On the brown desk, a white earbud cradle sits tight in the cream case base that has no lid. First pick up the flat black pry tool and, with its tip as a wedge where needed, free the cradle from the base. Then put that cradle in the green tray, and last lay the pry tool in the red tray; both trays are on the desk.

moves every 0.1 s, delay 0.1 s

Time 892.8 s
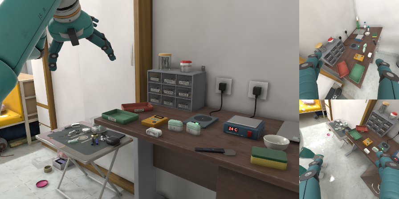C515 R458512393494567574595480526126t500425646i512574647m488574647e442525299 L435486503587549504487530406126t500575645i512426647m488426647e354512542

hold
R500503500 L501503500
R501510500e501507498 L501510500e508512500
R501518500500500501500e503514497 L501517500500500501500e514521501
R501523500e504520497 L501522500e515527501
R500524500e502522497 L501524500e512530500
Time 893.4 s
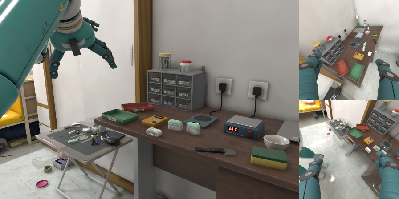C515 R458519393493567574595481526126t500425646i512574647m488574647e442528298 L436492503587550504486530406126t500575645i512426647m488426647e357517542

R499525500e501521496 L500526500e509530500
R500524500e501520496 L500524500e508528500
R500520500e503519498 L500520500e508524500
R500519500e503519499 L500520500e508523500
R500519500e502519499 L499520500e507523500
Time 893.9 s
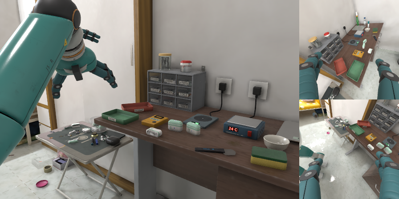C515 R458531393493567574595481526126t500425646i512574647m488574647e443540296 L436505503587550504487530406126t500575645i512426647m488426647e362533542

R500518500e502517498 L499518500e507521500
R500520500e502517497 L500519500e507522500
R499519500e502517498 L500518500e509522500
R499513500500500499500e503513499 L499513500500500499500e509517500
Re503506499 L499507500e507510500
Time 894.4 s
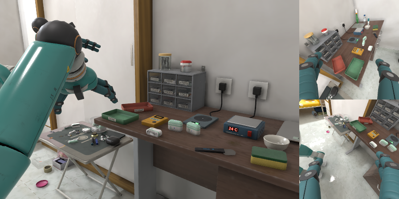C515 R458542393494567574595481526126t500425646i512574647m488574647e444550295 L435515503587549503487530406126t500575645i512426647m488426647e366545542

L499501500
hold
hold
hold
R509498503495497495500t500501500i500499500m500499500 L522502502497495504500t500498500i500502500m500502500
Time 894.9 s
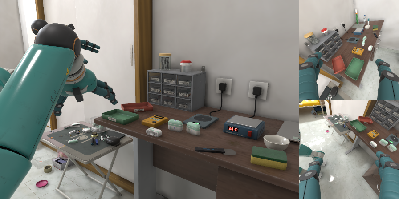C515 R458542393494567574595480526126t500425646i512574647m488574647e445551295 L435516503587549503487530406126t500575645i512426647m488426647e368547542

R519496507490495490500t500510500i500490500m500490500 L543504504494491509500t500490500i500510500m500510500
R525499509489494489500t500512500i500488500m500488500 L551509501493490510500t500488500i500512500m500512500
R526502510489494489500t500511499i500489499m500489499 L548514495493489510500t500489500i500511500m500511500
R527505511489495488500t500508499i500490499m500490499 L540522486494489509500t500492500i500511500m500511500
R529509512489495488500t500506500i500489500m500489500 L532530480494490508500t500494500i500511500m500511500
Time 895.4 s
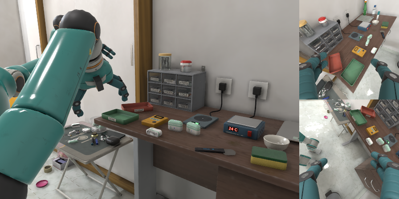C515 R469542397500579561587469539105t500438646i512560647m488560647e452544304 L457521502576563512499519402105t500562646i512439647m488439647e370529542

R530512513488494488500t500506500i500488500m500488500 L525536476494491508500t500495500i500504500m500504500
R531514513488495488500t500506500i500488500m500488500 L520538473494492508500t500494500i500504500m500504500
R532515512489495488500t500507500i500488500m500488500 L516539471494492507500t500497500i500500499m500500499
R532516511489494488500t500508500i500488500m500488500 L514539470494492507500t500497501i500507500m500507500
R532517510489494488500t500509500i500488500m500488500 L514539469494492508500t500500499i500502500m500502500
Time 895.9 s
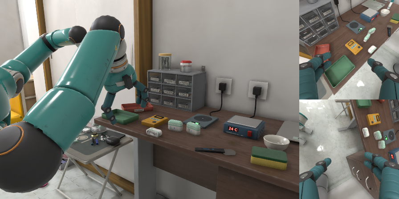C515 R487550404514589543573462556078t500448646i512543647m488543647e459539318 L469541488564575517514510402089t500554646i512448647m488448647e377503533

R533517510489495488500t500509500i500488500m500488500 L517537470493491509500t500499499i500502500m500502500e535466464
R533517510489495488500t500509500i500490500m500490500 L523533470493491509500t500488500i500509500m500509500e541476461
R532516511489495488500t500509500i500495500m500495500 L528528471493491508500t500498500i500499500m500499500e545490464
R526513508491496491500t500512500i500496500m500496500 L525521476494492507500i500498500m500498500e539502474
R520509506494496493500t500512500i500498500m500498500 L520517481496494506500e531509483
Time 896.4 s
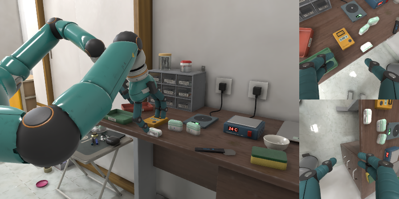C515 R505559409530592526558461571050t500462646i512529647m488529647e462537329 L480559472548586518530503405078t500548646i512453647m488453647e397487513

R517508506495497493500t500506499i500493499m500493499 L517514483496496504500e528518491
R519508506494497493500t500503500i500499500m500499500 L514512485497496503500e526527499
R525511508492496491500t500506499i500496499m500496499 L508507493498497502500e516521502
R530513510490495489500t500502500i500502500m500502500 L503502499
R532512512489494488500
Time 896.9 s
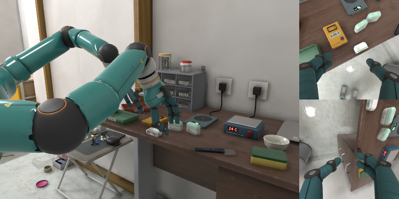C515 R517565412541590516547464580034t500473645i512524646m488524646e463536337 L487565466540590516537500407084t500551646i512451647m488451647e412496508

R533511512488494488500
R533510513489494488500
R533509514489494488500
R533508514489494488500
R529507513490495489500
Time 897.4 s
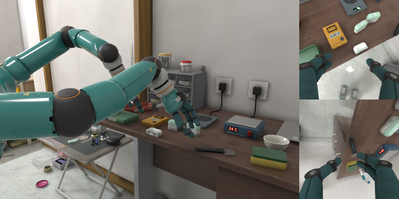C515 R536570419559581503530474592037t500472645i512526646m488526646e463535352 L487564466541590516537500407084t500551646i512451647m488451647e412497508

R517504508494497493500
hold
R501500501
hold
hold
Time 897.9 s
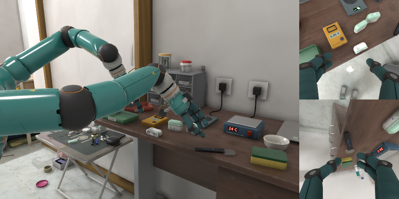C515 R542571422565576500525479595037t500472645i512526646m488526646e462535361 L487564466541590516537500407084t500551646i512451647m488451647e412497508

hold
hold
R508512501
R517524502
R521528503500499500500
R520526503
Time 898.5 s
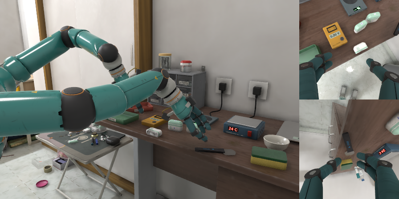C515 R546576423565576500525479594037t500472645i512526646m488526646e461537365 L487564466541590516537500407084t500551646i512451647m488451647e412497508

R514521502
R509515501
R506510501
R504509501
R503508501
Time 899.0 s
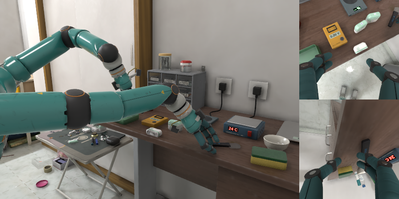C515 R553586423565576501524479595037t500472645i512526646m488526646e456540377 L487564466541590516537500407084t500551646i512451647m488451647e412497508

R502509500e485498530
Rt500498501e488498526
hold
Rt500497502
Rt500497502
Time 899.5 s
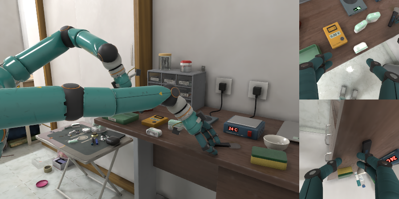C515 R554587424566575500524479595035t500474644i512526646m488526646e451539386 L487564466541590516537500407084t500551646i512451647m488451647e412496508

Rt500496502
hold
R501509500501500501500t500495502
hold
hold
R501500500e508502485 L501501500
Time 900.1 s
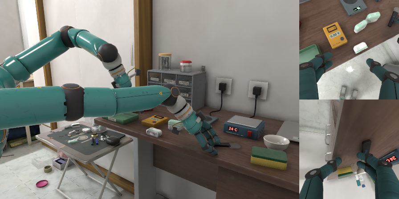C515 R554587424566575500524479595036t500473645i512526646m488526646e451539386 L487564466541590516537500407084t500551646i512451647m488451647e412496508

R500492500t500494501e513500475
R499487501501499500500e511497477
R497484506501498498500t500501499
R495490513501496496500t500503499
R495497518500494495500t500503499
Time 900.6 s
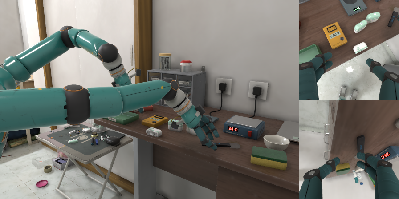C515 R553582426567574502522478595040t500469646i512526646m488526646e456538378 L487564466541590516537500407084t500551646i512451647m488451647e411496508

R494501520500493495500
R494502519501493495500t500501500
R496504513501496496500
R499506507500498498500
R500509503
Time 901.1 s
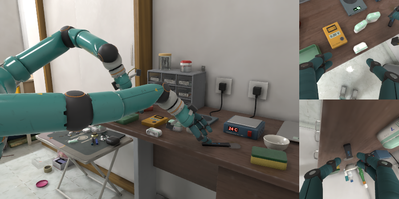C515 R550583435572568510510476597038t500471645i512526646m488526646e457541374 L487564466541590516537500407084t500551646i512451647m488451647e412497508

R501509500
R501510500
R501509500
R501505500
R500502500
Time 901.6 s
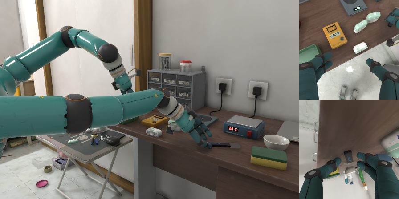C515 R551587435572568510509476597037t500472645i512526646m488526646e456543376 L487564466541590516537500407084t500551646i512451647m488451647e412497508

hold
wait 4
R500501501
R500501502500501500500t500503500i500497500m500497500
Rt500511500i500489500m500489500
Rt500512500
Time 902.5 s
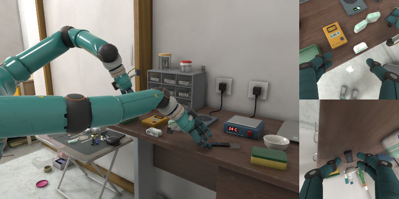C515 R551587435573568509510477597036t500473645i512526646m488526646e456543377 L487564466541590516537500407084t500551646i512451647m488451647e412497508

R500500500t500502500i500499500m500499500
Rt500505498i500496499m500496499
Rt500503500i500497500m500497500
Rt500502500i500498500m500498500
Rt500504499i500497499m500497499
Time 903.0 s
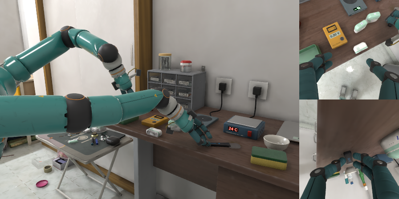C515 R551587436573568509510477597015t500484645i512516646m488516646e456543377 L487564466541590516537500407084t500551646i512451647m488451647e412497508

Rt500501501i500498501m500498501
Rt500501500i500499500m500499500
Rt500503499i500497499m500498499
Rt500501499i500499499m500500499
R499500499t500502500i500498500m500499500
R493500495500499502500
R487500490500499503500t500502500
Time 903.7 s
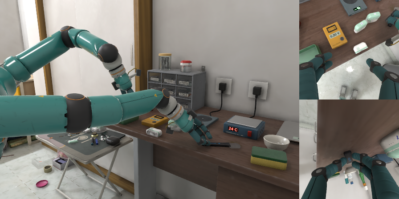C515 R551587435573568509510477597011t500486644i512515646m488514645e456543376 L487564466541590516537500407084t500551646i512451647m488451647e412497508

R484500488500499503500i500498499m500499500
R483500488500498503500i500498499m500499500
R484500489500498503500m500499500
R485501489499499503500e504497477
R490500493t500497500i500502500m500503500
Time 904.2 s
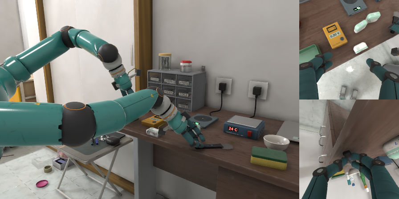C515 R542587430569572511508477597008t500488645i512513646m488512646e461544360 L487564466541590516537500407084t500551646i512451647m488451647e412497508

Rt500490501i500508501m500509501
R500501500500500501500t500486501i500512501m500512501
Rm500510501
Ri500506500m500506500
hold
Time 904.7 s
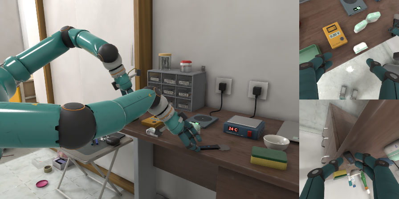C515 R540587428567573511509478597030t500476646i512523647m488523647e462543357 L487565466541590516537500407084t500551646i512451647m488451647e412497508

hold
hold
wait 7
R509499501500498501500
R518499502500496501500
R520499502500495501500
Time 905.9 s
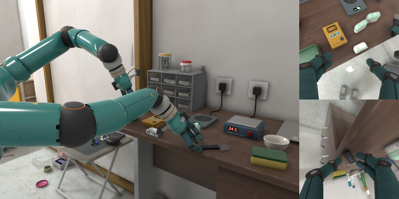C515 R542587428566574512507478597035t500474646i512525647m488525647e462543358 L487564466541590516537500407084t500551646i512451647m488451647e412497508

R519500502500496501500
R517500502
R514502502500499500500
R508501501
R502501500
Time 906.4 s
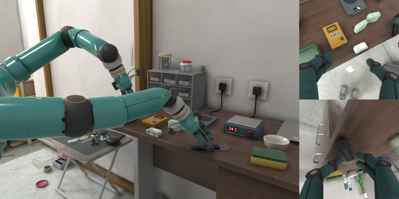C515 R551587429565575515502478598034t500474645i512525647m488525647e459542368 L487564466541590516537500407084t500551646i512451647m488451647e412497508

hold
Rt500504500i500496500m500496500
Rt500508500i500492500m500492500
Rt500504499i500497499m500497499
Rt500507498i500495499m500494499
Rt500509497i500493498m500493498
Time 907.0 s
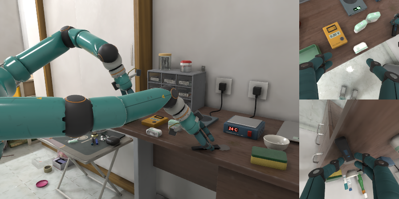C515 R552587429565575515502478598023t500480645i512520646m488520646e459542369 L487565466541590516537500407084t500551646i512451647m488451647e412497508

Rt500501501i500498501m500498501
Rm500497501
Rt500498501i500501500m500501500
Rt500502499i500498499m500499499
Rt500502499i500499499
R498500501t500503500i500497500m500499500
R488500507499501503500t500502500
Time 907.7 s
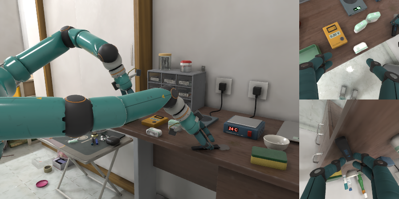C515 R551587429565575515502478598016t500483644i512517646m488515646e459542369 L487565466541590516537500407084t500551646i512451647m488451647e412497508

R478500512499501506500
R473500515498495507500t500502499i500497499m500499500
R475500513498488507500 L500500500
R476500513498484507500i500497499m500498500
R477500512497483507500t500503499i500497499
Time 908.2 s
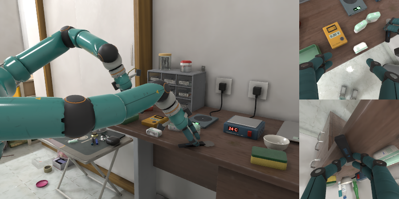C515 R539587435555581519494481598014t500485644i512517646m488514646e460542367 L487564466541590516537500407084t500551646i512451647m488451647e412497508

R478500512497482506500
R480500511497483506500
R482500510497484505500i500496499m500499500
R483501510497484504500t500502500
R484501509498485504500t500502500
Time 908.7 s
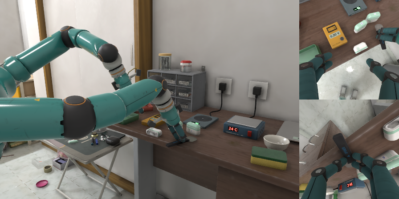C515 R527587442539588529465485592010t500487644i512515646m488513646e460542365 L487564466541590516537500407084t500551646i512451647m488451647e412497508

R486501508498487504500
R492502505498492502500t500498500i500501500m500502500e499496503
R497502502499497501500t500491502i500506501m500508501
Rt500487502i500510501m500511501
Rt500487502m500510501
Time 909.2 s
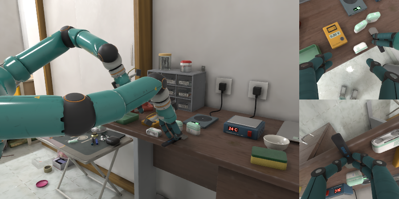C515 R522587445530590532451486586015t500485644i512517646m488517646e460540366 L487564466541590516537500407084t500551646i512451647m488451647e412496508

Rt500490501
Rt500495500
hold
R500499500
R500495499
R499490498500499500500
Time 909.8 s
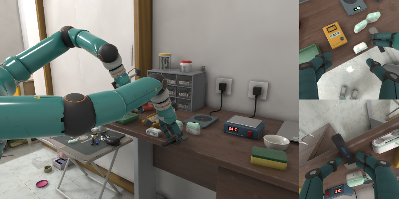C515 R522587445530590532451486586034t500473645i512524647m488524647e460540366 L487565466541590516537500407084t500551646i512451647m488451647e412496508

R496492496496495503500t500501501
R493496494493491505500
R491499494492490506500t500501500
R491501492491490506500
R491501491490489506500
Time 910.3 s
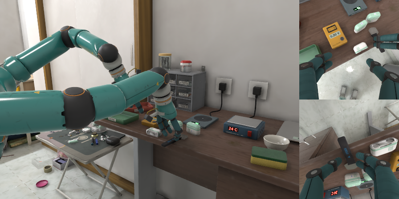C515 R519585442521594527443490581034t500474646i512524647m488524647e459537369 L487564466541590516537500407084t500551646i512451647m488451647e412496508

R490502492491489506500
R491502492491489506500
R492502492491490505500
R494501495494494503500
hold
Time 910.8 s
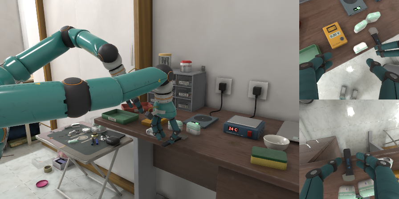C515 R514586437507599513428496569033t500474645i512524647m488524647e455533379 L487564466541590516537500407084t500551646i512451647m488451647e412496508

hold
hold
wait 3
R501504500
R502508499
R501509499
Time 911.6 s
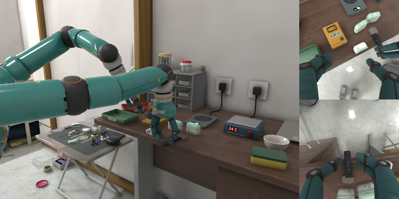C515 R514586436506599511427497568033t500474645i512524647m488524647e455533380 L487564466541590516537500407084t500551646i512451647m488451647e412496508

R500508500
R500505500
hold
hold
Rt500504500i500495500m500495500
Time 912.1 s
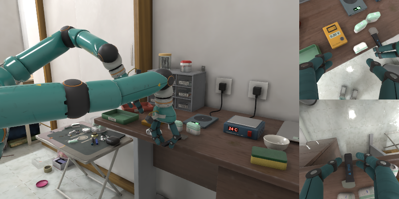C515 R514590436506599511427497568033t500474645i512524647m488524647e455535380 L487564466541590516537500407084t500551646i512451647m488451647e412496508

Rt500505500i500494500m500494500
Rt500505500
Rt500505500i500494500m500494500
Rt500505500i500494500m500494500
Rt500505500i500494500m500494500
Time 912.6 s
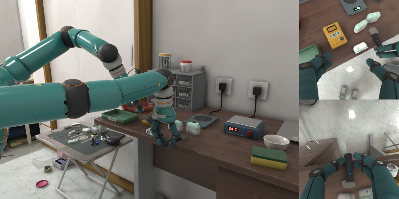C515 R514590436506599511427497568020t500480645i512517647m488517647e455535380 L487564466541590516537500407084t500551646i512451647m488451647e412496508

Rt500501500i500494500m500499500
Rt500505498i500496498m500495498
Rt500516493i500489495m500487495
Rt500526487i500482491m500480491
Rt500527486i500480491m500479490
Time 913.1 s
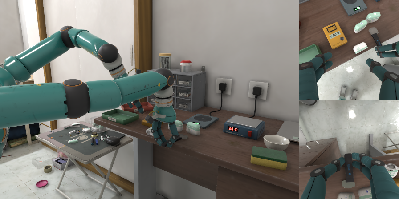C515 R514590436506599511427497568015t500482645i512513646m488515647e455535380 L487564466541590516537500407084t500551646i512451647m488451647e412496508

Ri500480491m500478490
hold
hold
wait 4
R495496495500500501500 L483489510501503497500
R489492490 L465479519502505494500
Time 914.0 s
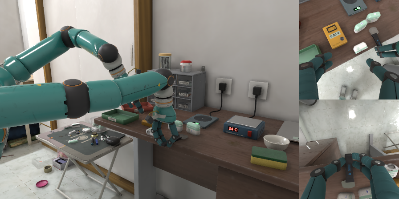C515 R514590436506599511427497568013t500483645i512513646m488515647e455535380 L487564466541590516537500407084t500551646i512451647m488451647e412496508

R483491485500499501500 L458475523502505493500
R477494484499498502500 L459475523502505493500
R473498482499498502500e510504461 L460475523502506494500
R469499483499497501500 L459475523502506494500
R468500488499496501500 L459475523502505493500
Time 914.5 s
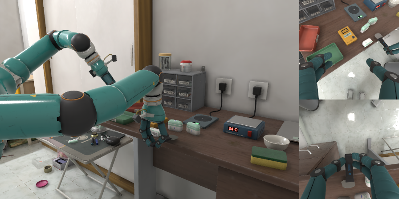C515 R502586427504599510425496566013t500483645i512513646m488515647e462538360 L464550479555583514526499404084t500551646i512451647m488451647e388500527

R471501496500497501500 L460475523502505493500
R475502506500497501500 L460476524502505494500
R478503513 L462478522503505494500
R479504517500498501500 L477486513e481521507
R481504516500498501500 L492495505e493505502
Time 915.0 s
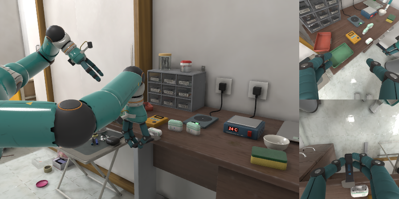C515 R487587429502600509422496562013t500483645i512513646m488515647e463541352 L444537490566574511517499401084t500551646i512451647m488451647e367521540

R489502509 Le499498500
R496500503 L501500500
hold
hold
hold
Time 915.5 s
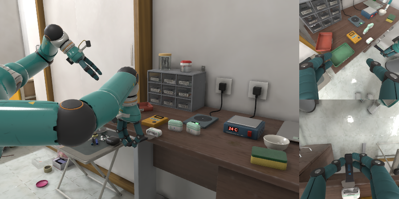C515 R483588432502600509421496561013t500483645i512513646m488515647e462541355 L443537491566575512517500401084t500551646i512451647m488451647e365521541

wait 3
L500500501499500500500
L501500503498499500500
L502501505497498500500
L503501506496496500500
L504501508495495501500e501506501
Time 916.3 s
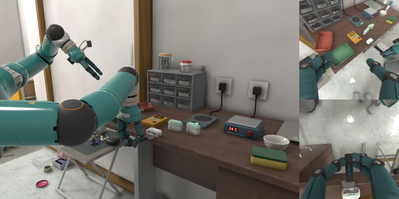C515 R483588432501600509421495561013t500483645i512513646m488515647e462541355 L444537492565575510519497402084t500551646i512451647m488451647e364522541

L505502510495495501500e503511502
L506503512493494501500e501512502
L507504512492494501500e501512502
L508505513491493501500e502514502
L509507513490493502500e504514501
